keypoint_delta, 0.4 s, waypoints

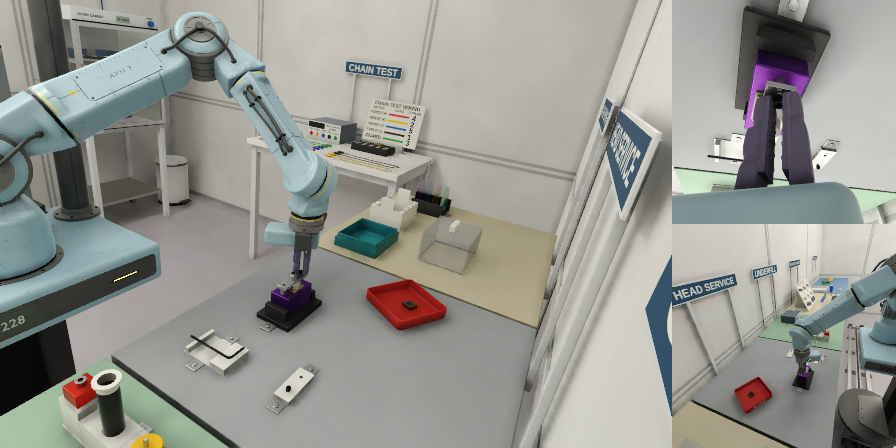R -26 406 712, 0 100 0, 100 0 -6, 7. Camera 498, 4 39 92, 99 -10 0

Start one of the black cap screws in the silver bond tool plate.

R497501498517500514487500483
